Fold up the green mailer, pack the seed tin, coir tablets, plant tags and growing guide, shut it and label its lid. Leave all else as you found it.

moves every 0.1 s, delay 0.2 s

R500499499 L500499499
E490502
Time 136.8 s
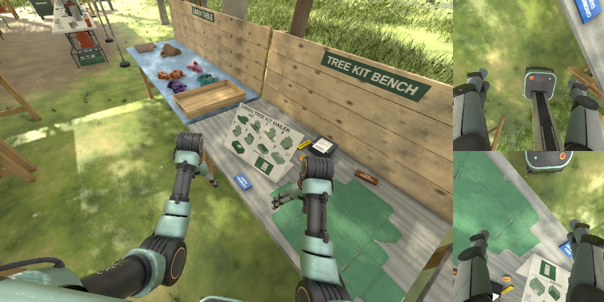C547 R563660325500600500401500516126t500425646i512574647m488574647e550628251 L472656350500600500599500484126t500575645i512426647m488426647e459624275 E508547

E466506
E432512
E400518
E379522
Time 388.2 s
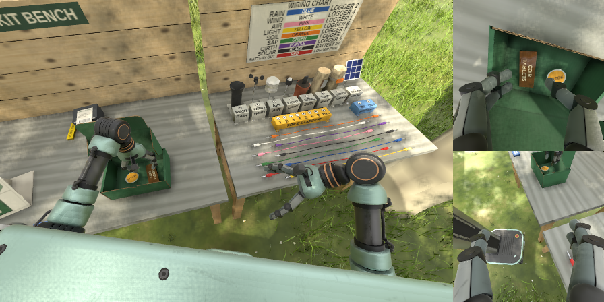C556 R532628297426567504506501600126t500426646i512574646m488573647e578627225 L415659337500600501408501462052t500535645i512466646m488466646e396615260 E507556

L445504476488518500500t500500501i500501500m500501500
L439499481488518500500t500501500
L438493483489517500500
L438487486491515499500t500501500
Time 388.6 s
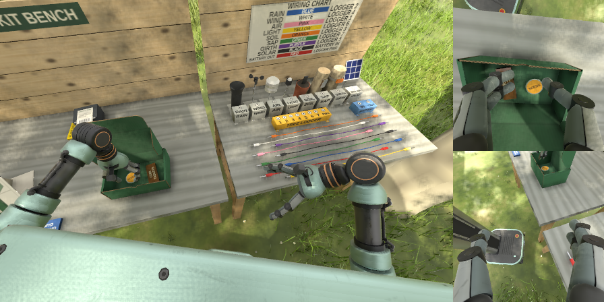C556 R532628298426567504506501600126t500426646i512574646m488573647e578627226 L399659324498599489402496480044t500531645i512469646m488470646e378601255 E507556

L440484491494511499500
L443491501499501499500
L445502512505490500500
L452511521512484500500
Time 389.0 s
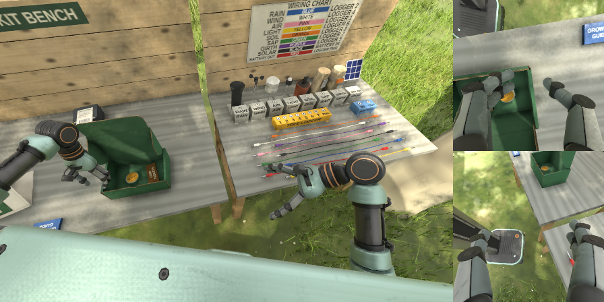C556 R533628298426567504506501600126t500426646i512574646m488573647e578627226 L374655319495597477400495502047t500533645i512469646m488469646e366582255 E507556

L458513527518483501500
L467506534525485501500
L472500538529487502500
L478501536527490503500
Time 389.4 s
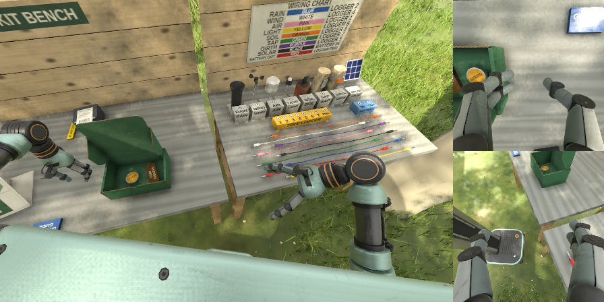C556 R533628297426567504506501600126t500426646i512574646m488573647e578627226 L353658328499600490401498484047t500533645i512469646m488469646e366579257 E507556

L484506529522493502500
L492506518514496501500
hold
hold
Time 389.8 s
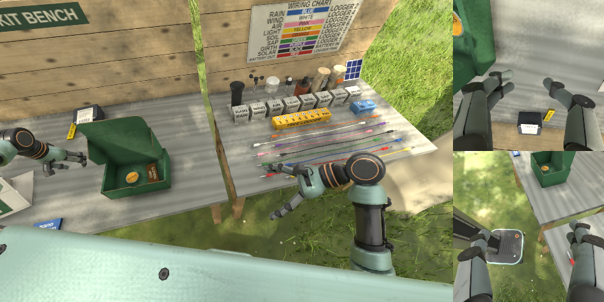C556 R533628298426567504506501600126t500426646i512574646m488573647e578627226 L343659343497597525405505470047t500533645i512469646m488469646e364576256 E507556

hold
B500501500
B501506499
B504516496
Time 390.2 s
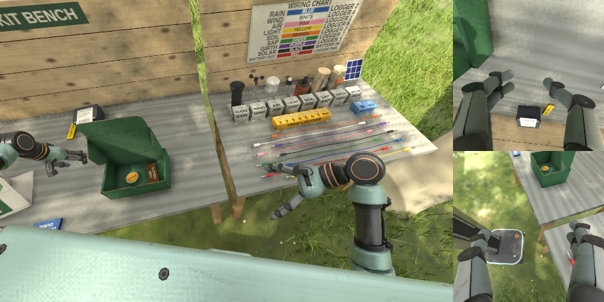C556 R533628298426567504506501600126t500426646i512574646m488573647e578627226 L343660345496595530405506469047t500533645i512469646m488469646e364577255 E507556

B507528492
B510539489
B513549487
B515557485
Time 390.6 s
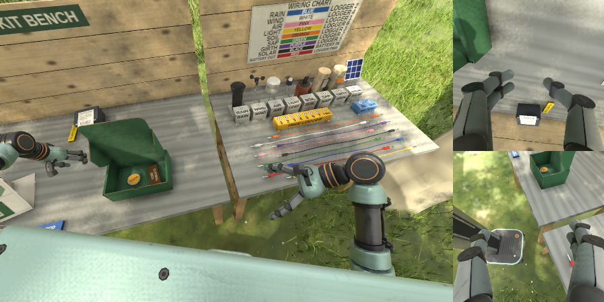C556 R532628298426567504506500600126t500426646i512574646m488573647e576627227 L342659346496595530405506469047t500533645i512469646m488469646e362577257 E507556

B516563484
B517565483
B518567482
B518567481
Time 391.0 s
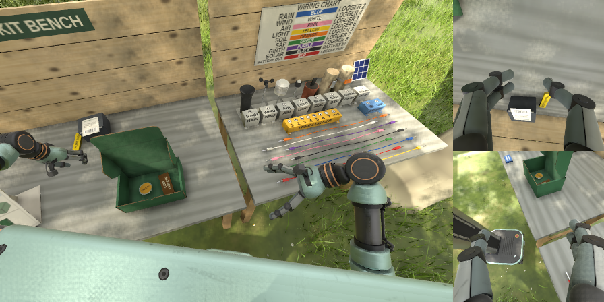C556 R532628298426567504506501600126t500426646i512574646m488573647e578627226 L343660345496595530405506469047t500533645i512469646m488469646e364577256 E507556

B516563483
L501499499 B515558484
B513552486
B511543488
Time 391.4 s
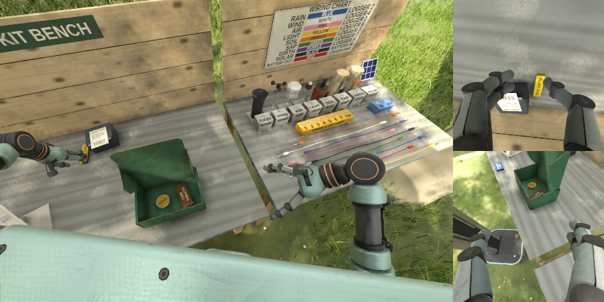C556 R533628298426568504506501600126t500426646i512574646m488573647e579627226 L343661345496595530405506469047t500533645i512469646m488469646e365577255 E507556

B509533491
B506522494
hold
hold
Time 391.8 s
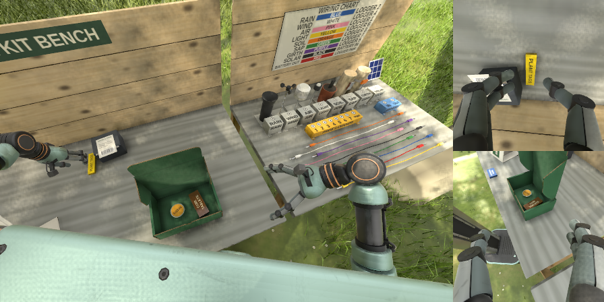C556 R533628297426568504506501600126t500426646i512574646m488573647e581627225 L344661345497595530405506469047t500533645i512469646m488469646e366577255 E507556

hold
hold
hold
hold
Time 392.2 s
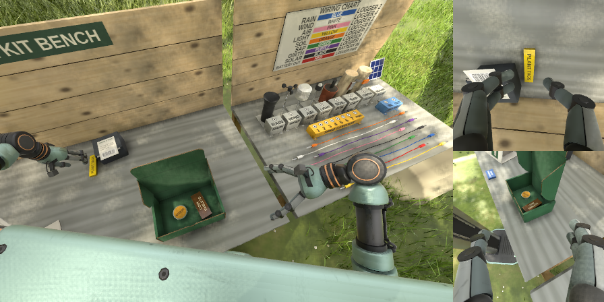C556 R533628297426567504506501600126t500426646i512574646m488573647e579627225 L343660345496595530405506469047t500533645i512469646m488469646e364577255 E507556

hold
hold
hold
L504520499500498500500
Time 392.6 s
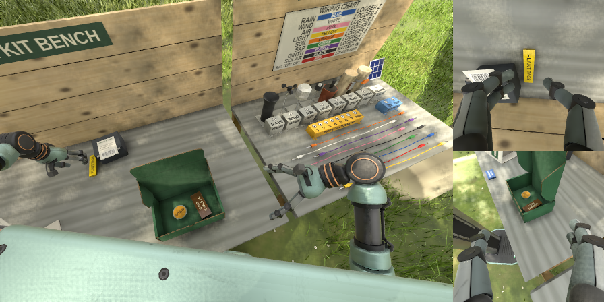C556 R533628298426567504506501600126t500426646i512574646m488573647e579627226 L343661345496595530405506469047t500533645i512469646m488469646e365577255 E507556

L505542501500497500500
L505551503
L501543504
L500533503
